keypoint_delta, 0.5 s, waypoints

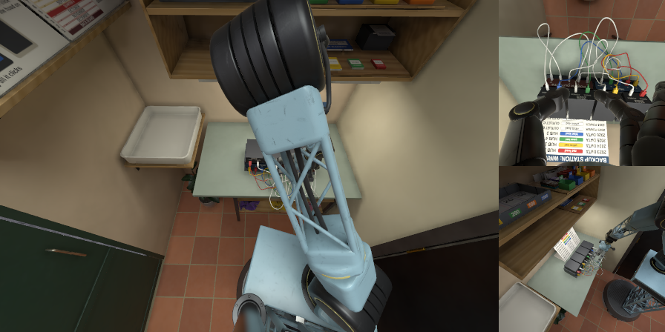R 255 745 478, 2 97 26, -100 1 4, 44, tips 0 -35 176, 30 124 157, 0 33 178, -30 125 157. Base. Camera 1000, 0 83 55, 100 0 0

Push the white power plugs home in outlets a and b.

done
